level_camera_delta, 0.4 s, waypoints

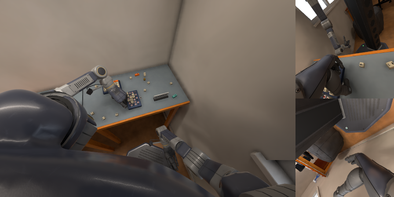R 167 781 -48, 34 -27 -90, 12 96 -24, 96, tips 15 -12 123, 21 106 124, 4 106 125, -13 107 122, -28 104 102. L -174 597 312, 3 100 -1, -78 3 62, 21, tips 17 -22 107, 17 -72 107, 7 -43 74, -10 -40 66, -21 -39 60. Base. Camera 1437, 0 86 52, 100 0 0

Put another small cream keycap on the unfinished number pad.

R500500499 L476522447496582499499t500499500i500500500m500500500r500500500l500500500 B500500500
